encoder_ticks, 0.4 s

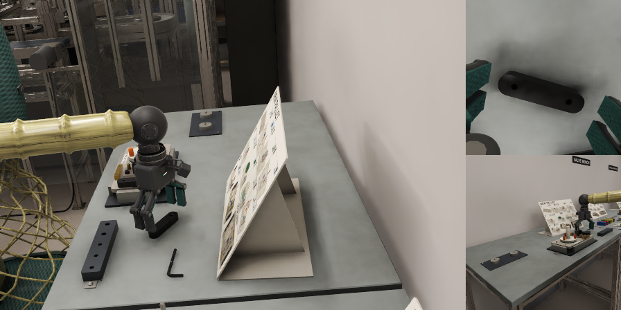R joints 95 84 82 90 -90 -87 44, 642 -732 32, 0 0 -100, -61 -79 0, 111. Torso joints 610. Base. Camera 707 -1825 672, 10 90 -42, 99 -14 -8
3125,3002,2979,3073,1021,1062,2546,111,610,0,0,2048

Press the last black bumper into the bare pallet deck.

3126,3002,2979,3077,1020,1062,2548,111,610,0,0,2048
